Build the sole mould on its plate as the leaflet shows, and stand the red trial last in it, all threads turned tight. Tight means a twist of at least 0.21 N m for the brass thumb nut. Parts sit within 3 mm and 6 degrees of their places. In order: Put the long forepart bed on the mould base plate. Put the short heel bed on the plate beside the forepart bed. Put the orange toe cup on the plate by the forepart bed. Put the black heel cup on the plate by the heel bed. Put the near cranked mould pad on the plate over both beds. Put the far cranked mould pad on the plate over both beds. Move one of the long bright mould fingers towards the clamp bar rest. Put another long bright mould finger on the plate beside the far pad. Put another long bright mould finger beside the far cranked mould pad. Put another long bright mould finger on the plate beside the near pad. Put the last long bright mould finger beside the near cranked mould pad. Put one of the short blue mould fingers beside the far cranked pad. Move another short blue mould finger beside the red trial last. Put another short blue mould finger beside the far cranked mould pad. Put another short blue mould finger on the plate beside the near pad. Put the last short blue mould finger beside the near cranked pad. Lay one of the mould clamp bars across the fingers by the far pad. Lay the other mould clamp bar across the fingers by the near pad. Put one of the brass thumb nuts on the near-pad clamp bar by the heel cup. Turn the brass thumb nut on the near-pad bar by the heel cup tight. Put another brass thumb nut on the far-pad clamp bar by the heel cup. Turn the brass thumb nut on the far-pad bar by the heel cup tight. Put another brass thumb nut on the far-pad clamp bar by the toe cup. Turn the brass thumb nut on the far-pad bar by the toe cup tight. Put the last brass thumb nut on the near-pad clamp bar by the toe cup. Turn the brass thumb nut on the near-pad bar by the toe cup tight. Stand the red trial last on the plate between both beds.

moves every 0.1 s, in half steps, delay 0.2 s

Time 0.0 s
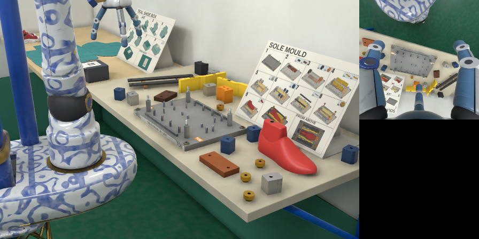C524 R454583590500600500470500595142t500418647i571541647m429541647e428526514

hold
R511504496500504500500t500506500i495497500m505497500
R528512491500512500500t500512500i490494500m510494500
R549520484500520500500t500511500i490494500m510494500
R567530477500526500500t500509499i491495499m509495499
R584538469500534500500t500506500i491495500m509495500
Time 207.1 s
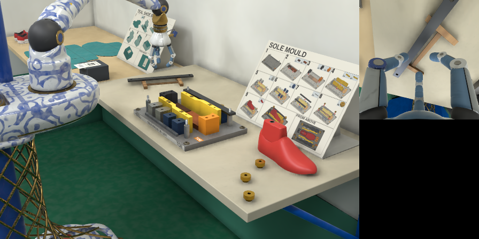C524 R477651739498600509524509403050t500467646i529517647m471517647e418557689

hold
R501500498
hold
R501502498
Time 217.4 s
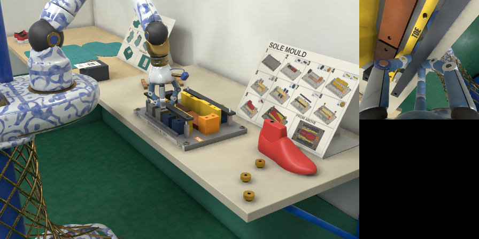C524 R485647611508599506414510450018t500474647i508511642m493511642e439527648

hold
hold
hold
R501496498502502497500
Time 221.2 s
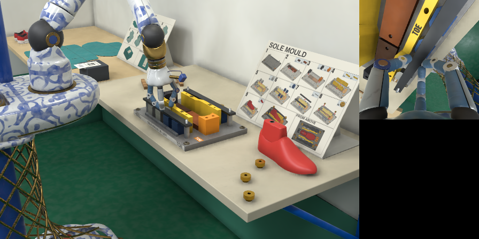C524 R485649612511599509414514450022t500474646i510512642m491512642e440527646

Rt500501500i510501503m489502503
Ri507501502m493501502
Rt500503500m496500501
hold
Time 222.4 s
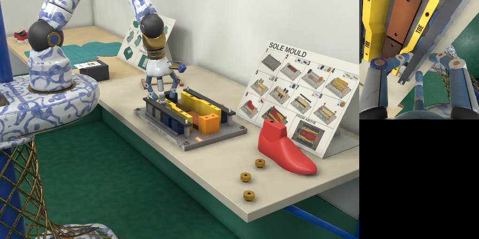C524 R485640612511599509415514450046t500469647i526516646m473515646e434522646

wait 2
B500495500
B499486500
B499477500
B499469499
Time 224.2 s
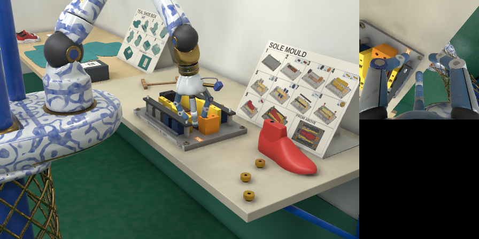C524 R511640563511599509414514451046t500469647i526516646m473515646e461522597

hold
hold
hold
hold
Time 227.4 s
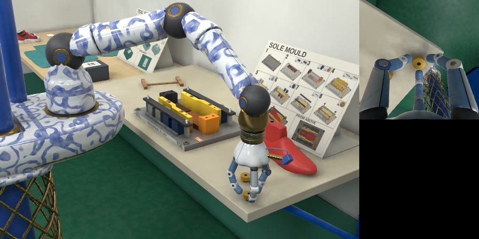C524 R543666499500600500415500448028t500479647i519511647m480512647e500566558

Rt500504497i495497497m505497497
Rt500509495i489494494m511493494
R499500502t500514493i484490490m517490490
R499482502t500514493i483490490
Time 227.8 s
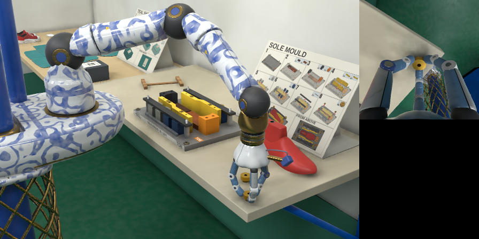C524 R543666499500600500415500448024t500481647i516510647m481511647e500566558

R498460503500496500500
R495442509500478500500i484492491m517490491
R492432517500454500500e484452521
R484428528500426500500
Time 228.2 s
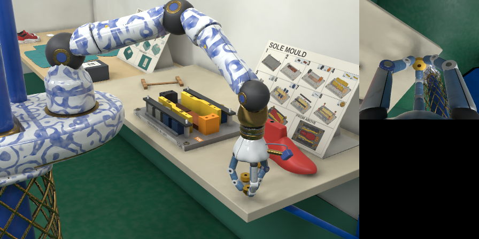C524 R542658500500600500419500441022t500482646i516509647m482511647e498560560

R478428541500408500500
R471434554499400502500
R467442566499398502500
R464454573500398503500
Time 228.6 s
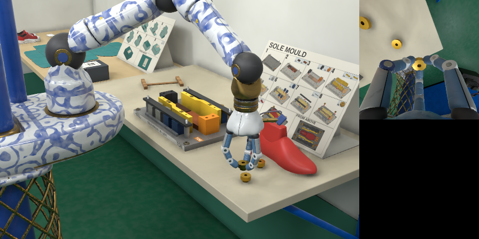C524 R538643509501600499471500404022t500482646i516509647m482511647e491544566

R461464576500396503500
R460472578500398503500
R459478579500398503500
R458484581499398502500
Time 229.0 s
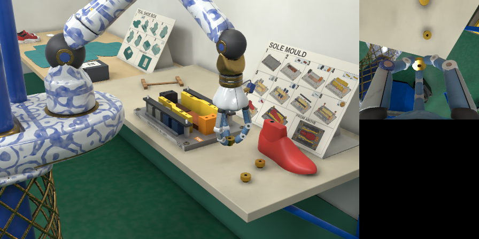C524 R529635525501600499547499412022t500482646i516509647m482511647e478528572

R456490583500398500500t500513494i483492491m516489491
R455494584500396503500e447462510
R456496583500398503500e451470511
R458498584500398503500
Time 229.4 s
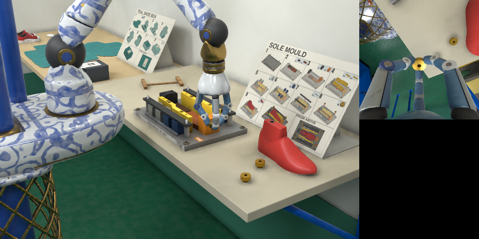C524 R520633543501600499596499471022t500482646i516509647m481511647e464517574

R459498582502398501500
R458498581502400501500
R456500583499398502500
R458500584500398500500
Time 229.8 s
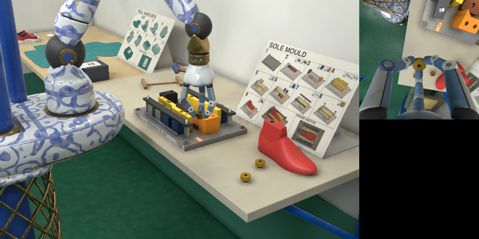C524 R511632562501600500588499547022t500482646i515510647m481510647e454512574

R459500582502400501500
R458498581500398503500
R458498581500398500500
R456500583500398500500
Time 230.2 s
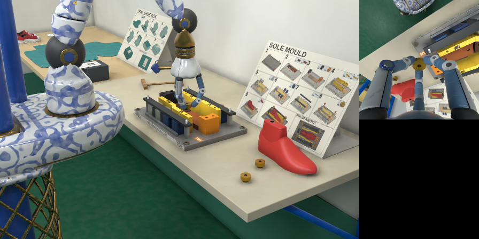C524 R501632580500600500529500596022t500482646i515510647m481510647e447509575

R456500583502400501500
R458500581502400501500
R459500582502398501500
R456500583500400500500m518490490
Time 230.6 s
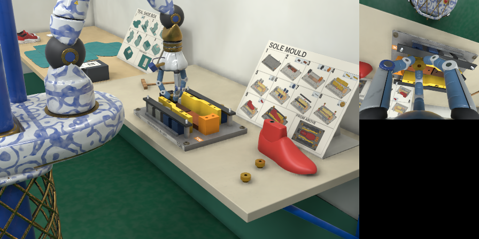C524 R492632598500600500453500588022t500482646i515510646m481510647e443508577

R456502583500400500500
R456504583502398501500
R458506581502398501500
R459508579502400501500
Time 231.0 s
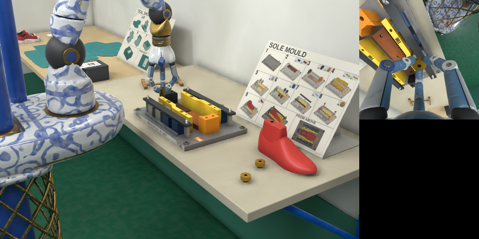C524 R482633617500600499404500529022t500482646i515510647m481511647e443509581

R459510579502402501500
R463514575502406501500e516516535
R467518563502420501500
R475522546503444500500t499512495
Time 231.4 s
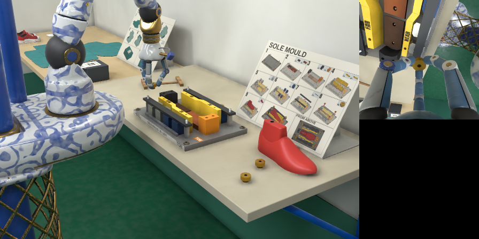C524 R474636634500600499411499455022t500482646i516510647m481511647e446512588

R485524529501470498500
R493516515500488500500
hold
hold
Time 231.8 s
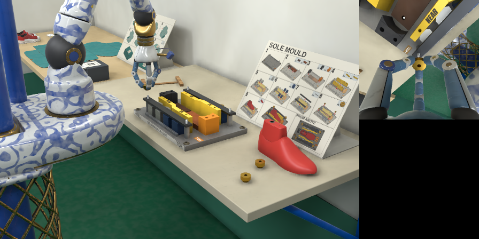C524 R470640641500600499427499431022t500482647i516509647m481510646e450515594

R500498497503500500500
hold
hold
hold
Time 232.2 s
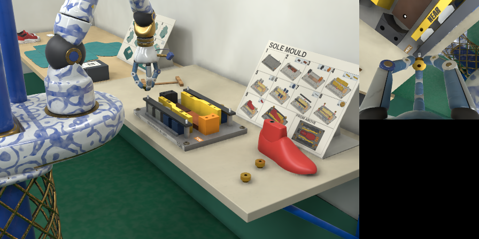C524 R470640641500600500428500431022t500482647i516509647m481510646e450515593

hold
hold
R503500500
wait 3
R501510498498500499500
R501520498
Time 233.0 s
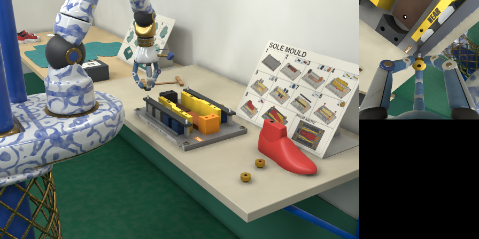C524 R470640641500600500427500431022t500482647i516509647m481510646e450515593

R502522501
R500520500
R501520498
R501518498
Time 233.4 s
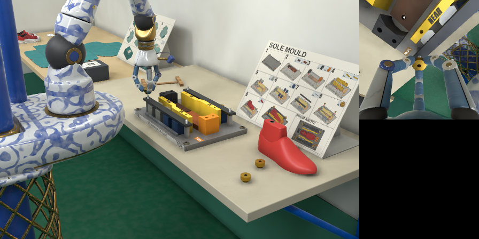C524 R470644641500600499427500431022t500482647i516509647m481510646e452517596

hold
hold
R500504500
hold
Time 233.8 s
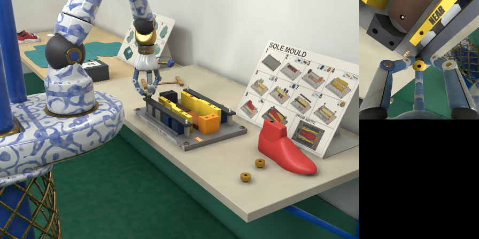C524 R470647641500600500427500431022t500482647i515510646m481511646e453518597

R500504500500508500500
R500504500500550500500t499512495i484493492
R500504500499594502500
R500504500499614502500
R502504501500618500500
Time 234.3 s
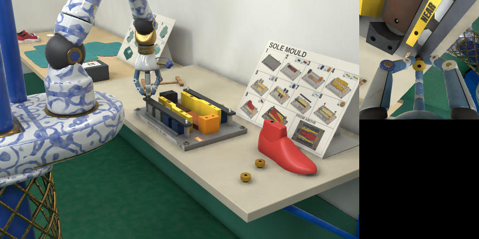C524 R470647641500600499408500462022t500482647i516509646m482511646e451518599

R502504501500620500500
R500504503500620500500e469500524
R500504503500620500500
R500502503500618500500
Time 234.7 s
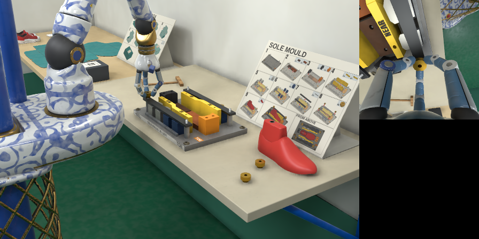C524 R470647641499600500412500548022t500483646i517510647m483512646e445517603

R503502502500618500500t499511495i482494491m516487490
R503504502500618500500
R505504504501618498500
R505502504501620498500e468506526
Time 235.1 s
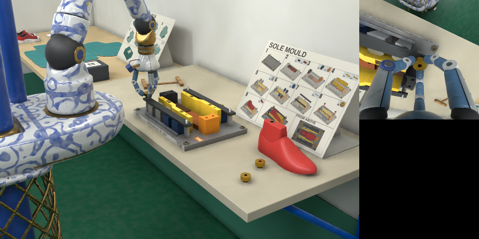C524 R470647641499600500483500598022t500483647i517509647m483512646e439517606

R505502504500618500500
R506504502500620500500
R506502502501618498500
R504502501501618498500i481496492m516487491
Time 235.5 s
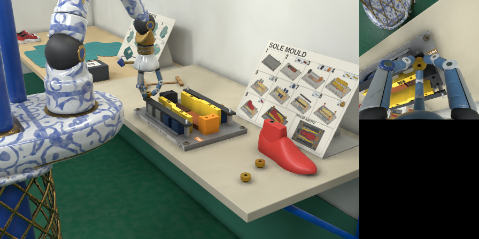C524 R470647641500600500567500574022t500481647i517508646m483511645e433519611

R506504499501618498500e465514526
R506504499501618498500t499513494m515488491
R504502498500618500500
R504504498500618500500
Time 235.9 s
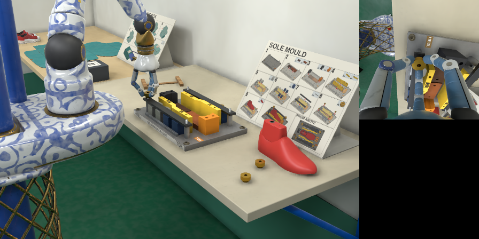C524 R470647641500600500600500495022t500481647i516508646m482509646e425521616

R504504498498618499500
R501502498498620499500e458526531
R501504498500620500500
R501504498501618498500
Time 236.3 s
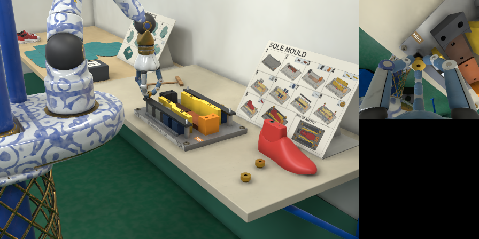C524 R470647641500600499558499419022t500481647i515509646m481509646e418525622

R501504498500618500500t499513494i484495492m518490491e461532528
R498504499500610500500t499510496i488496495m514493494
R500504500498566499500t500503499i496498498m505497498
R500504500500524500500t500499500i501500500m500499500
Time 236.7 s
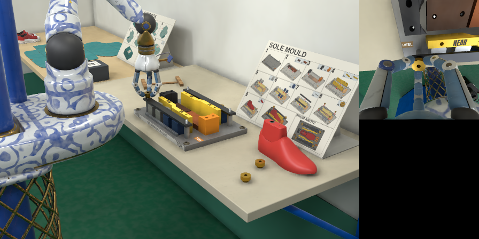C524 R470647641500600500475500403023t500482646i515510646m481509646e410531627

Rt500498500m499500500
Rt500498500i501501500m499500500
Rt500497500i501501500m498501500
Rt500494500i506504500m495503500
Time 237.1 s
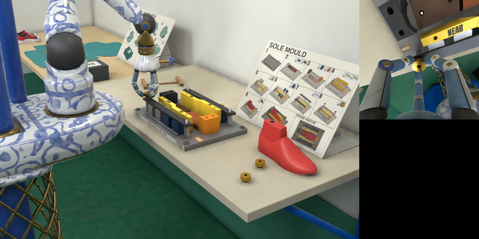C524 R470648641500600500465500406027t500479647i517510646m479510646e410532628

Rt500494500i508504500m495504500
Ri506503500m497503500
Ri503501500m501501500
R500498500500492500500
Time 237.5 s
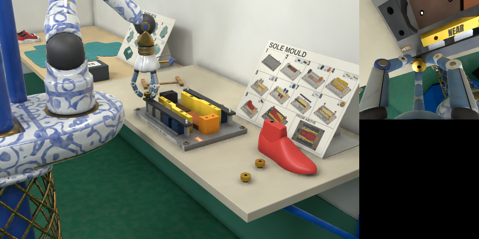C524 R470648641500600500465500406039t500473647i523514646m474513646e410532628

R500498500500450500500
R500500500498406499500
R498500499498388499500
R500500500500384500500e533474477
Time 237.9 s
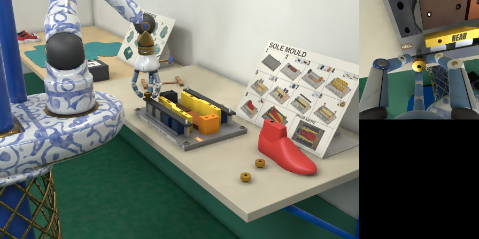C524 R470648641501600499501499400039t500473647i524514646m476513646e413529625

R501498498500382500500
R500498500500384500500
R500500500499384502500
R500500500499382502500
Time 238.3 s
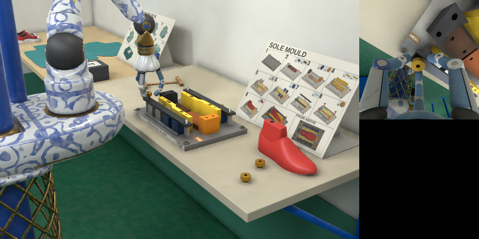C524 R470648641501600500579499438039t500473647i524514646m476513646e420524620

R500498500500384500500
R500498500500384500500e529486479
R501500498500386500500
R501500498500384500500
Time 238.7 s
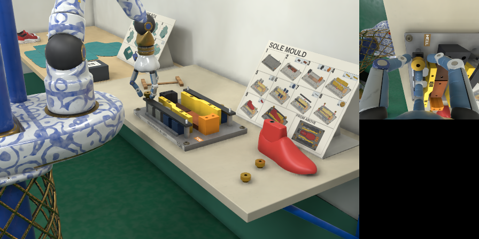C524 R470648641501600500597499523039t500473647i524514646m476513646e428520615

R500498500500384500500
R500500500500384500500
R500500500499384502500
R500498500499386502500e524498486
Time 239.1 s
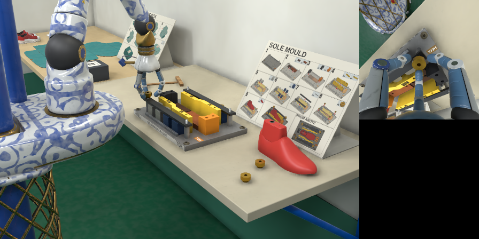C524 R470648641501600501542499591039t500473647i524514646m476513646e435518610

R500500500500384500500
R500500500500384500500
R501500498500382500500
R501500498500384500500
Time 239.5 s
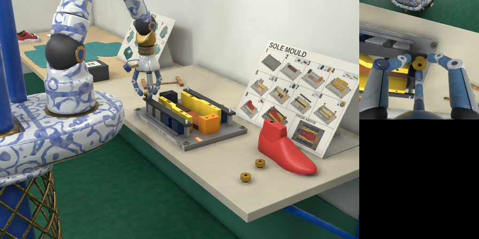C524 R470648641500600500456500590039t500473647i524514646m476513646e441518606

R498500499500386500500
R500500500500384500500
R500500500500382500500
R500500500500384500500t500503500i498499500m502499500e518502486
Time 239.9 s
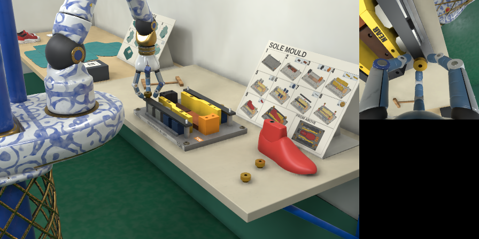C524 R470648641500600500402500521039t500473647i524514646m476513646e448518602

R498500499500386500500t500508500i493496500m507496500
R498500499500394500500t500512500i490494500m510495500
R501498498500434500500t500510500i490494500m510495500
R501498498500478500500t500502498i497498498m505498498
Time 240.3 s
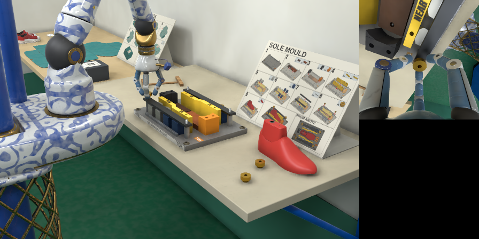C524 R470648641500600499421499439027t500479647i519511647m480511647e452518598

Rt500506495i492495494m512495493
Rt500511493i487491490m518492489
R501500498500510500500i487492492
R501498498500550500500m517494491
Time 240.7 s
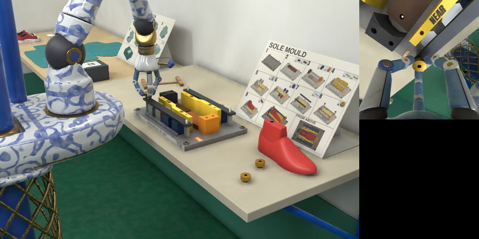C524 R470648641500600499428499431024t500481645i516510645m481509646e453519598

R501498498500596500500t500510496i488493494
R501498498500616500500m516493492
R501498498500620500500i487494493
R500498500500618500500
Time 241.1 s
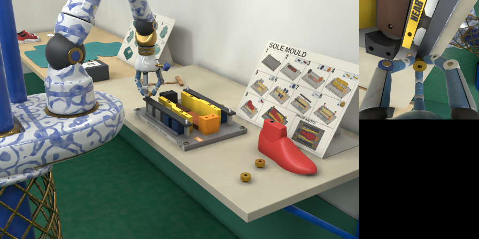C524 R470648641499600499401499483023t500482645i518509646m482511646e450518600

R500498500500618500500e467498523
R500498500500616500500t500509496i485494493m514490492
R500498500500616500500
R502498501500618500500
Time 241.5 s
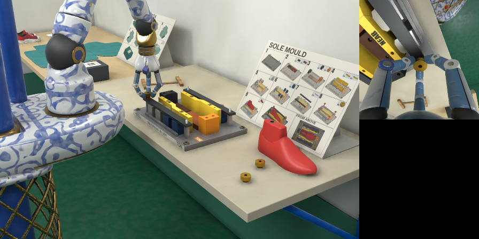C524 R470648641499600500426500567023t500482645i518509645m483511646e444518605

R502498501500616500500
R502498501501616498500i484495493m513491493
R503498502500616500500
R503498502500616500500e466506524
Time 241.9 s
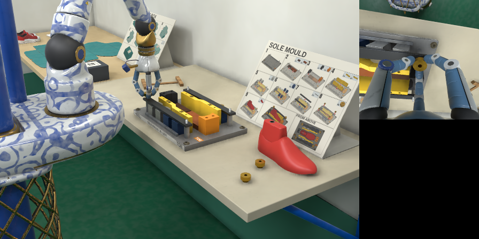C524 R470648641500600500506500600023t500482646i519509646m483510645e438518608

R503498502500616500500
R503498502501616498500t500510495i483496492m512493493
R504498501501618498500
R504498501500618500500
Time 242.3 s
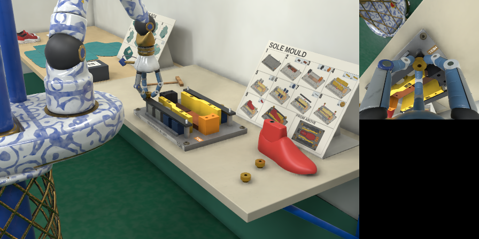C524 R470648641500600500582500558023t500481646i518508645m483509645e431519613

R504498501500616500500i484497493
R504498501498618499500e459518527
R504498501498616499500
R503498500501616498500
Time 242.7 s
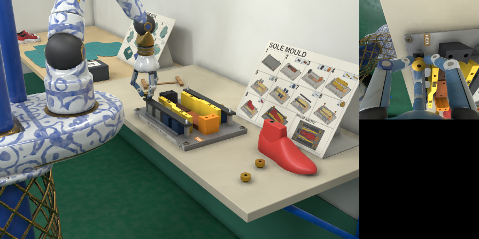C524 R470648641500600500596500472023t500480646i517509645m482508645e424522618

R504500498501616498500i487495494m516495493e462522526
R504498498500618500500
R503498500498616499500
R503500500498618499500
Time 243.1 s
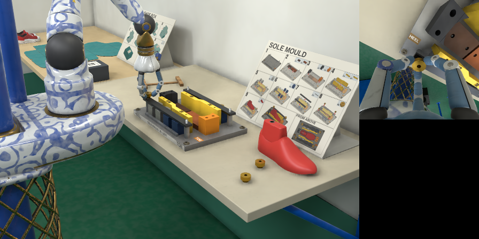C524 R470648641500600500538500408023t500481646i516510645m481508646e416527624

R501500498500608500500t500508497i491496496m513496495
R501498498500566500500t500502499i497498498m504498498e479520514
Rt500499500i500499500m499499500
Rt500498500i501500500m498500500
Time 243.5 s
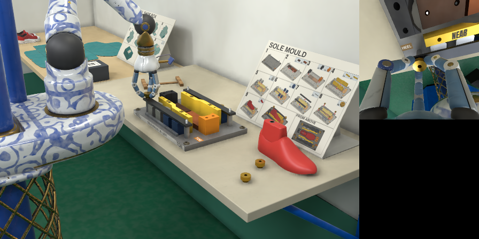C524 R470648641500600499466499406024t500481646i517511646m481510646e409532628

R501500498500500500500t500498500i501501500
Rt500497500i502501500m498501500
Rt500496500i503502500m497501500
hold
Rt500497500i503501500m498502500
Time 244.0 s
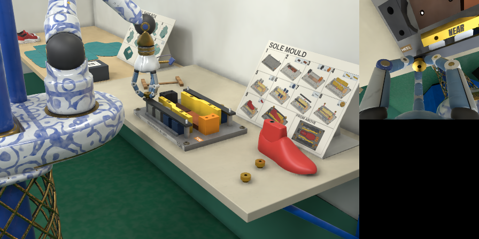C524 R470648641500600499465500407030t500478646i519512646m478510646e409533628

hold
R501500498500492500500t500498501i502501501m500502500
R501500498500450500500i502501501
R500498500500406500500m500501500
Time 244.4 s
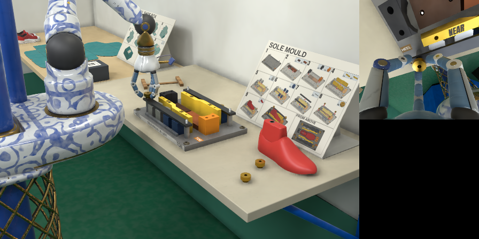C524 R470648641500600499465499406036t500474646i522513646m476512646e409532628

R500498500500388500500t500499500m500501500
R500498500500384500500e531474476
R500498500500384500500i501500500
R500500500500382500500
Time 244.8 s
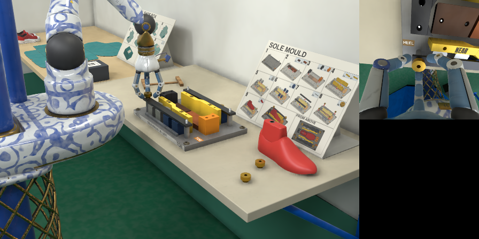C524 R470648641501600499534499406038t500473647i523514647m476513647e416527623

R500500500500382500500
R500498500500384500500
R501498498500384500500
R501498498500382500500e530488480
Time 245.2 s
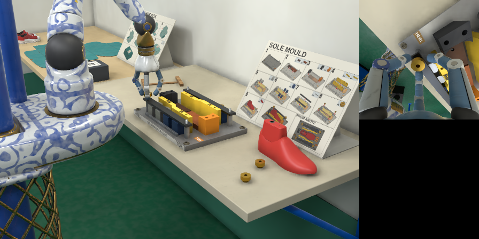C524 R470648641501600500595499468039t500472647i524514647m476514647e424522617

R500498500500382500500
R500500500500384500500
R500500500500386500500
R500498500500384500500
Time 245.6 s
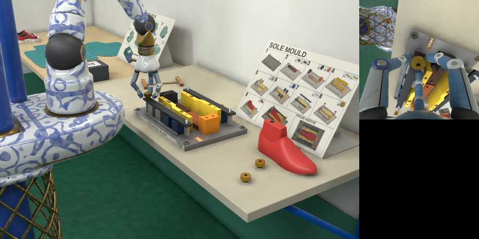C524 R470648641501600500584499555039t500472647i524514647m476514647e431519613

R500498500498384499500
R500500500498384499500
R500500500499384502500
R501500498499386502500e524498486
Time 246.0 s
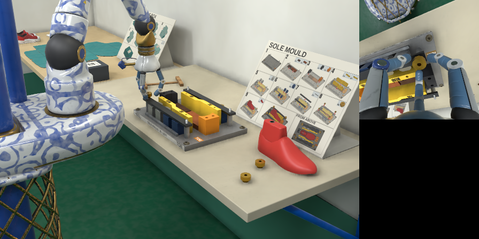C524 R470648641501600500509500600039t500472647i524514647m476514647e438518608

R501500498500384500500
R497500500500384500500
R500498500500382500500
R500498500500384500500
